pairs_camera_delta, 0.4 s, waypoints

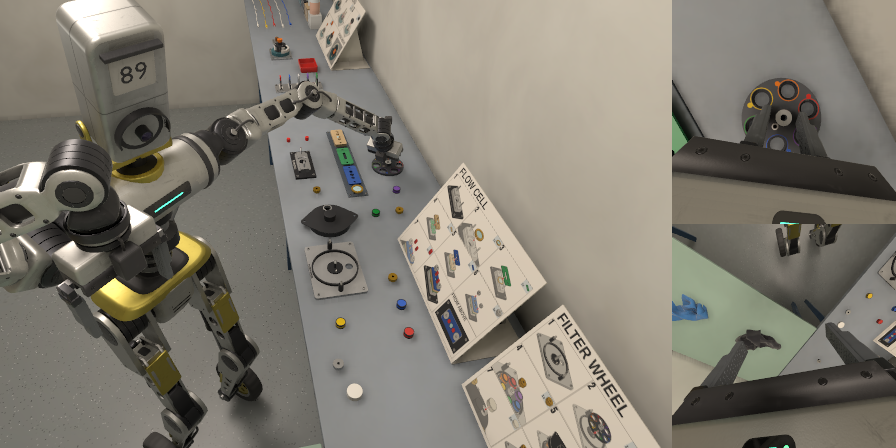R -281 100 643, -3 73 68, 55 -56 62, 110. L 183 -222 1652, 21 34 92, 88 35 -33, 36. Base. Camera 1833, 3 -73 -68

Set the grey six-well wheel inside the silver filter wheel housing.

R: position x=+0 y=+0 z=+1 | L: position x=+0 y=+0 z=+0 rotation rx=-0.1 ry=-0.3 rz=-0.3 grip=-36 | base forward=+0 left=+0 turn_left=+0.0
